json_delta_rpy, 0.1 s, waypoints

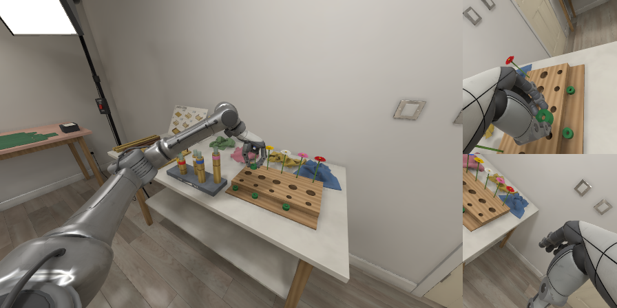R 413 -382 371, 0 0 -100, 100 0 0, 104, tips 9 -10 133, 25 112 135, 7 113 135, -11 113 131. L 681 142 200, 0 -1 -100, -43 90 -1, 19, tips 16 -34 134, 26 -69 135, 6 -69 135, -12 -47 60. Base. Head 21 27. Camera 140 32 522, 83 32 -45, 36 -93 0

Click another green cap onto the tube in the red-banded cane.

{"right": {"position": {"x": 0.1, "y": -0.4, "z": -0.1}, "rotation": {"roll": -0.1, "pitch": -0.1, "yaw": 0.0}}, "left": {"position": {"x": 7.2, "y": 50.7, "z": 26.2}, "rotation": {"roll": 0.1, "pitch": 0.1, "yaw": 7.5}, "grip": 0.04, "thumb": {"thumb_x": 1.1, "thumb_y": -20.4, "thumb_z": -6.1}, "index": {"index_x": -2.0, "index_y": 10.0, "index_z": -3.0}, "middle": {"middle_x": 0.7, "middle_y": 11.0, "middle_z": -4.0}, "ring": {"ring_x": 0.0, "ring_y": -0.1, "ring_z": 0.0}}, "base": {"forward": -0.2, "left": 0.3, "turn_left": 0.0}}
